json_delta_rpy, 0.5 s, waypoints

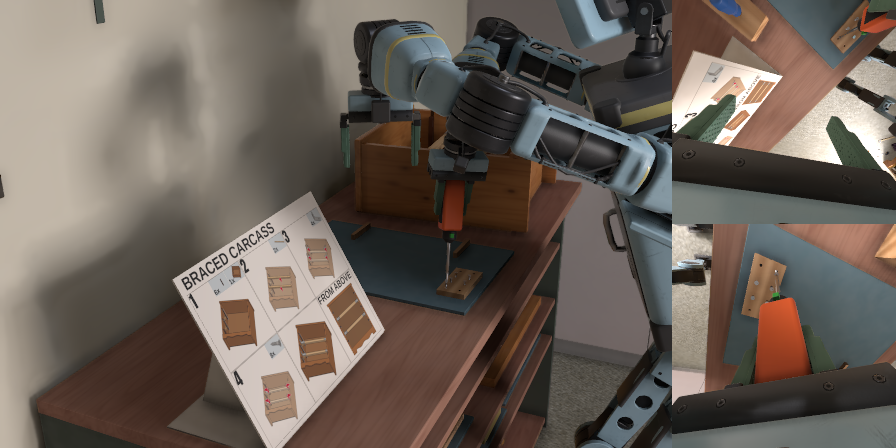R 408 -72 178, 13 -8 -99, 95 31 10, 42. L 524 117 335, -1 0 -100, -98 -19 1, 110. Base. Camera 318 1486 750, 19 -91 -36, -98 -20 -2

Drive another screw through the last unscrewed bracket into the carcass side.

{"right": {"position": {"x": -0.1, "y": 1.0, "z": 0.1}, "grip": 0.29}, "left": {"position": {"x": -0.2, "y": 0.0, "z": 0.1}}, "base": {"forward": 0.1, "left": -0.2, "turn_left": 0.0}}
